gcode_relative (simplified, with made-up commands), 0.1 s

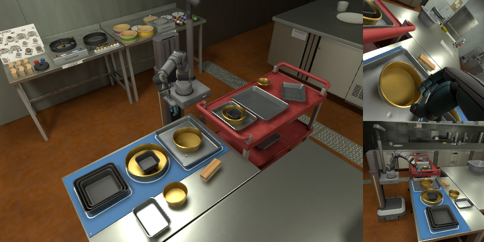R 442 -353 999, 0 0 -100, 100 0 0, 24, tips 13 21 104, 17 58 106, 3 58 105. Base. Camera 1487 -988 1990, -63 42 -66, 58 81 -5

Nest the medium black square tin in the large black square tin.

G91 G1 X0.0 Y0.0 Z0.0 A0.0 B0.0 C0.0 S24.6
M100 (base) -2.2 33.3 0.0
